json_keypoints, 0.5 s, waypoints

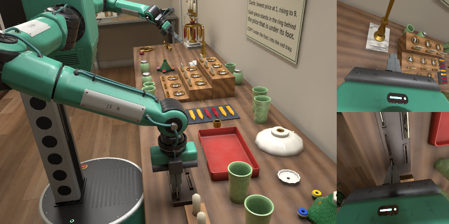R 369 -661 800, 1 0 -100, 100 -3 1, 1. L 562 355 945, 66 -26 -70, -8 -96 27, 0. Base. Camera 304 -1229 1313, 9 89 -46, 99 -14 -6
{"right": {"points": [367.4, -661.2, 920.3, 358.3, -660.7, 800.2, 378.9, -661.3, 800.4]}, "left": {"points": [482.2, 385.4, 1029.8, 560.9, 345.1, 948.0, 562.5, 364.3, 942.6]}, "base": [0.0, 0.0, 0.000]}

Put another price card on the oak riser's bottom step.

{"right": {"points": [367.4, -652.6, 981.6, 358.9, -652.2, 861.5, 378.9, -652.8, 861.7]}, "left": {"points": [482.1, 385.6, 1029.7, 560.8, 345.1, 948.1, 562.5, 364.6, 942.5]}, "base": [0.1, 0.0, 0.000]}
